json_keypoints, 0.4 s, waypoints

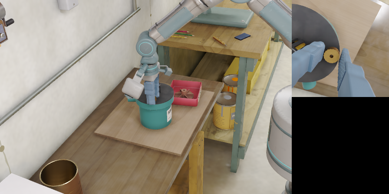R 593 228 172, 0 -1 -100, -17 99 -1, 31. Base. Camera -58 1294 1017, 45 -70 -55, -86 -50 -6
{"arm": {"points": [593.2, 228.8, 291.7, 597.1, 203.0, 171.8, 588.4, 253.1, 171.6]}, "base": [0.0, 0.0, 0.000]}

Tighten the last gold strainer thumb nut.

{"arm": {"points": [582.3, 220.5, 291.7, 604.3, 209.5, 171.5, 558.3, 231.3, 171.9]}}
